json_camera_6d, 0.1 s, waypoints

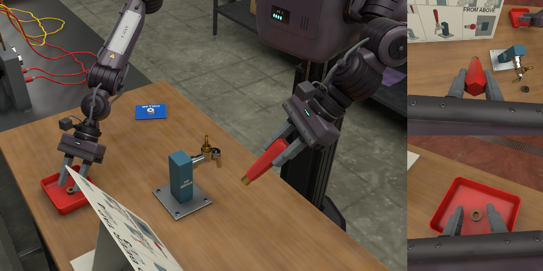R -341 124 1117, -31 95 -6, -90 -27 34, 40. L 139 35 854, -61 66 43, -34 -71 61, 30. Base. Camera 812, 0 -79 -61
{"right": {"position": [-0.341, 0.124, 1.117], "rotation": [-0.308, -0.160, -0.938, -0.901, -0.269, 0.342], "gripper": 0.040}, "left": {"position": [0.139, 0.035, 0.854], "rotation": [-0.713, -0.231, -0.661, -0.337, -0.714, 0.614], "gripper": 0.030}, "base": [0.000, 0.000, 0.000]}

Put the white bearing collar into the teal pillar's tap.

{"right": {"position": [-0.330, 0.066, 1.107], "rotation": [-0.308, -0.154, -0.939, -0.900, -0.273, 0.340], "gripper": 0.043}, "left": {"position": [0.140, 0.034, 0.854], "rotation": [-0.718, -0.226, -0.658, -0.335, -0.716, 0.612], "gripper": 0.000}, "base": [0.000, 0.000, 0.000]}
